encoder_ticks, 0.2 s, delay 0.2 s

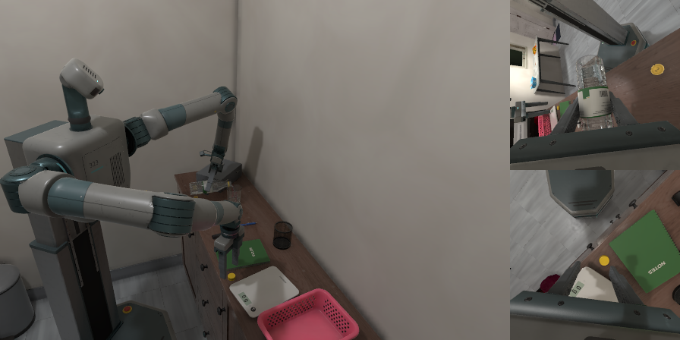R joints 94 2 -120 91 -86 60 -79, 548 71 77, 0 0 -100, 23 97 0, 70. L joints 113 50 137 98 43 71 95, 255 527 101, 2 -76 -65, -38 60 -71, 61. Torso joints 775. Camera 867 -807 972, -23 86 -45, 96 28 5
3117,2069,682,3088,1066,2726,1145,70,3338,2614,3604,3162,2537,2853,3127,61,775

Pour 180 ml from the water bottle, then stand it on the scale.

3179,2224,668,3228,1056,2727,1116,70,3333,2611,3604,3155,2531,2868,3139,58,775
